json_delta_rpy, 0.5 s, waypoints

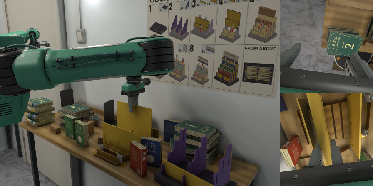R 556 -234 964, -1 2 -100, -100 -6 1, 18. L 442 491 1096, 1 0 -100, 0 -100 0, 110. Base. Camera -147 -945 1283, 70 67 -24, 69 -73 -1

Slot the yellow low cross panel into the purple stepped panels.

{"right": {"position": {"x": 2.8, "y": 0.2, "z": 60.0}, "rotation": {"roll": 0.0, "pitch": -0.1, "yaw": 0.0}}, "left": {"position": {"x": 0.1, "y": 0.0, "z": 0.0}}, "base": {"forward": 0.1, "left": -0.1, "turn_left": 0.0}}
